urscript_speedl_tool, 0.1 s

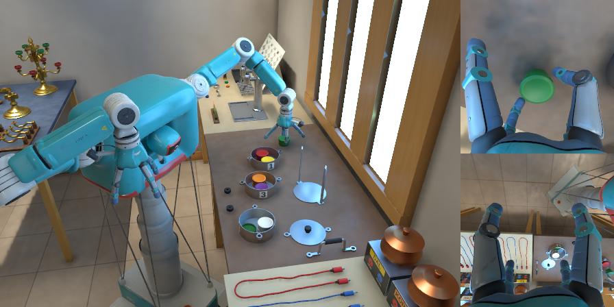R -260 599 796, 0 100 0, 56 0 83, 126, tips 0 -73 123, 72 0 123, 0 72 123, -72 0 123. L 237 943 1601, 1 100 0, 2 0 -100, 66, tips 0 40 123, 91 0 113, 0 -40 123, -92 0 112. Base. Camera 1761, -1 54 84, 100 3 0

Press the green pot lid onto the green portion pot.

speedl(in_tool([0.000, 0.000, 0.000, 0.00, 0.00, 0.00]), a=5) # right
rq_move(0) # right
set_thumb([0.000, 0.000, 0.000]) # right
set_index([0.000, 0.000, 0.000]) # right
set_middle([0.000, 0.000, 0.000]) # right
set_ring([0.000, 0.000, 0.000]) # right
speedl(in_tool([0.000, 0.000, 0.000, 0.00, 0.00, 0.00]), a=5) # left
rq_move(121) # left
set_thumb([0.000, 0.000, 0.000]) # left
set_index([0.000, 0.000, 0.000]) # left
set_middle([0.000, 0.000, 0.000]) # left
set_ring([0.000, 0.000, 0.000]) # left
set_base([0.000, 0.000, 0.00])
